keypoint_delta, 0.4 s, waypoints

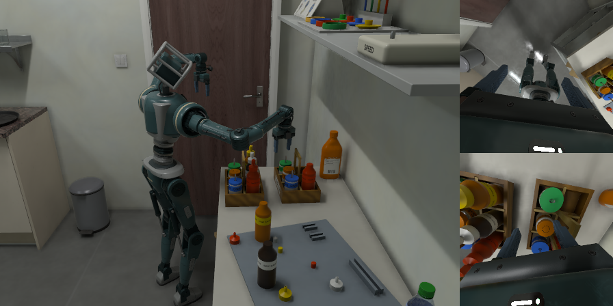R 267 757 1740, -3 100 7, 91 0 42, 66. L -177 568 2194, 0 100 0, 61 0 -80, 110. Base. Camera 982, 0 41 91, 100 1 0

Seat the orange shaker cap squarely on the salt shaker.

R509499494513500469483501513 L500500500
